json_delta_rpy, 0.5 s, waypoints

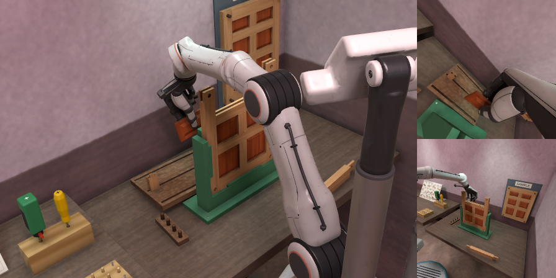R 664 -345 287, -25 -22 -94, 94 -29 -18, 11, tips 21 49 178, 32 81 179, 6 81 180, -14 57 94, -30 56 84. Base. Camera -205 745 1133, 49 -67 -55, -83 -56 -5

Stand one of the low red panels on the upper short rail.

{"arm": {"position": {"x": -74.1, "y": -58.7, "z": 116.5}, "rotation": {"roll": -0.4, "pitch": -7.8, "yaw": 3.5}, "grip": 0.00, "thumb": {"thumb_x": -0.8, "thumb_y": 18.5, "thumb_z": -5.6}, "index": {"index_x": -0.9, "index_y": -7.3, "index_z": -2.3}, "middle": {"middle_x": 0.3, "middle_y": -11.9, "middle_z": -5.2}, "ring": {"ring_x": -0.1, "ring_y": 0.0, "ring_z": 0.5}, "little": {"little_x": 0.3, "little_y": 0.0, "little_z": 0.4}}}
